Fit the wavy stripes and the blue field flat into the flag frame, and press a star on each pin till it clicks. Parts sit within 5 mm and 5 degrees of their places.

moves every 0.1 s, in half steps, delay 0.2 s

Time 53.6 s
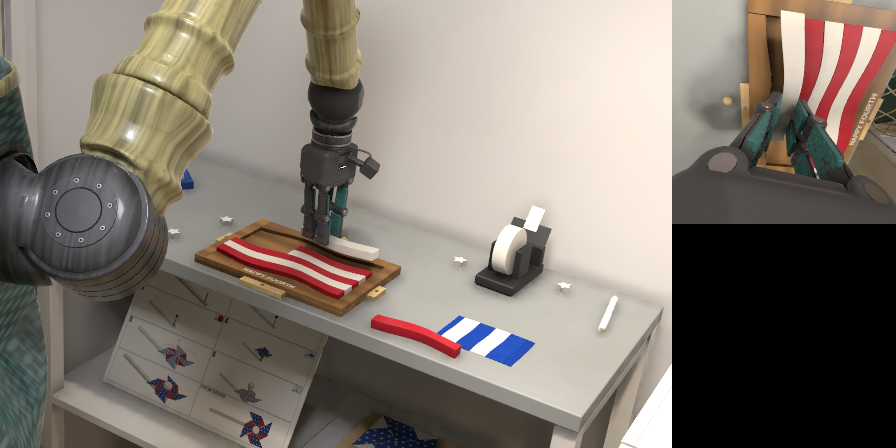C524 R516684654499600501435500424018e499530584

R497504493
R496500489
R498500490
R502502495500500500510
R500500496500500500508
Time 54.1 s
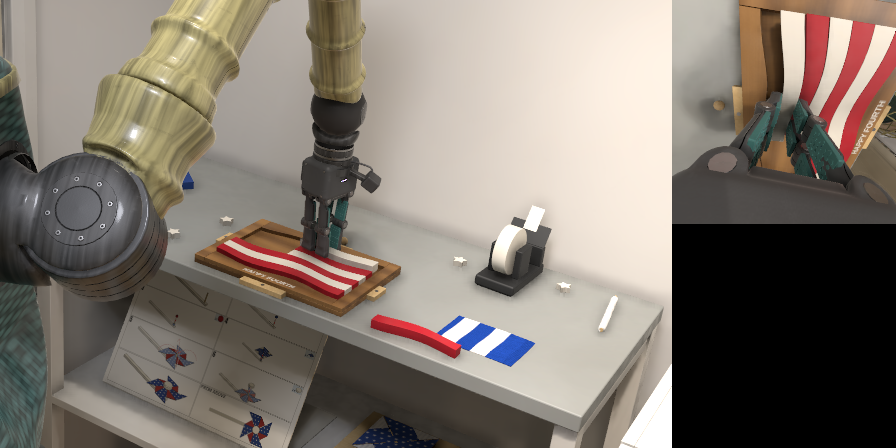C524 R516688653497600501436499423018e502532584

hold
hold
hold
hold
R500488500
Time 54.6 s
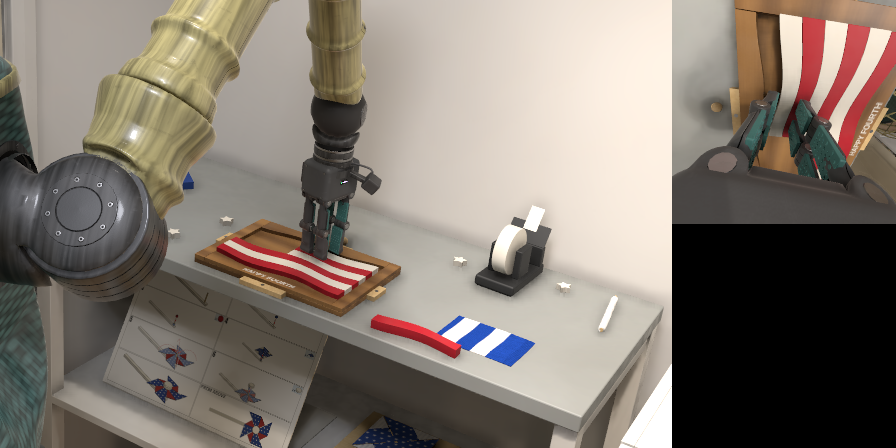C524 R516688652497600502436500423026e502532584

R500474496
R508460482500496500500
R519456465500492500532
R534472438500488500500
R549490413497482499500e545478438
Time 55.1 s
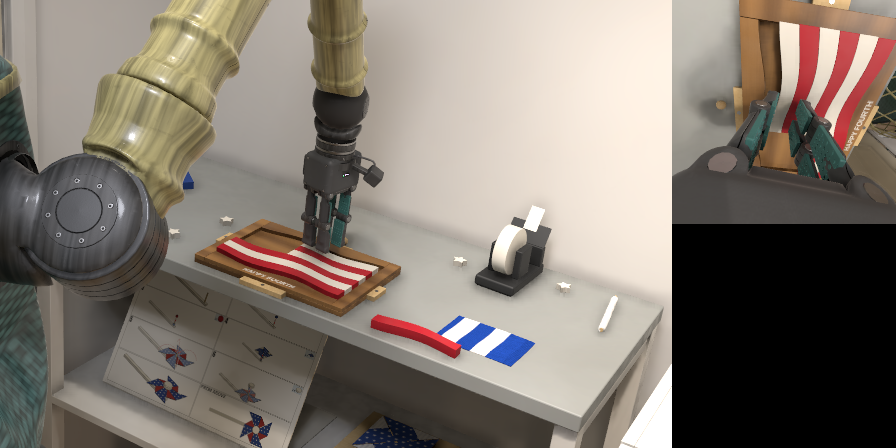C524 R517684650497600502437500423026e502529580

R558500397497478499500e553480431
R563500389499478498500e554480426
R563498384499478496500e550480423
R562498387499476496500e546484423
R558500399499478496500e540488430
